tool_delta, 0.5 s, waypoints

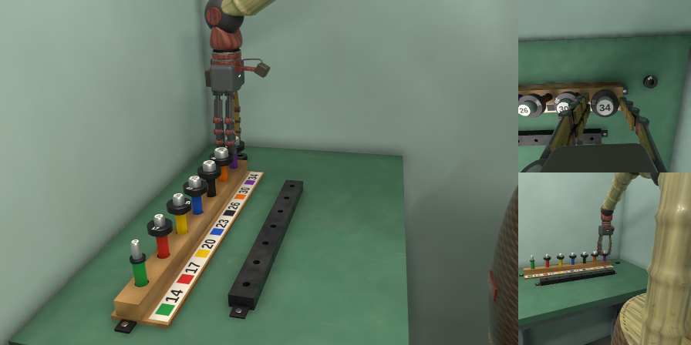R -75 365 1026, 0 100 0, 25 0 97, 62. Camera 1268, -1 40 92, 100 3 0

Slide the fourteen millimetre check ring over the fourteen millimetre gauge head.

R501503471500500500490
